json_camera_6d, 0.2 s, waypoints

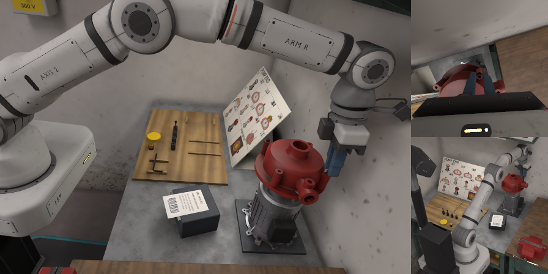R 278 67 546, 3 85 52, -16 52 -84, 16. Base. Camera 637, 11 -81 -58
{"arm": {"position": [0.278, 0.067, 0.546], "rotation": [0.987, 0.061, -0.149, -0.159, 0.521, -0.839], "gripper": 0.016}, "base": [0.000, 0.000, 0.000]}

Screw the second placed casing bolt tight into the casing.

{"arm": {"position": [0.281, 0.069, 0.547], "rotation": [0.986, 0.008, 0.167, 0.130, 0.589, -0.798], "gripper": 0.016}, "base": [0.000, 0.000, 0.000]}
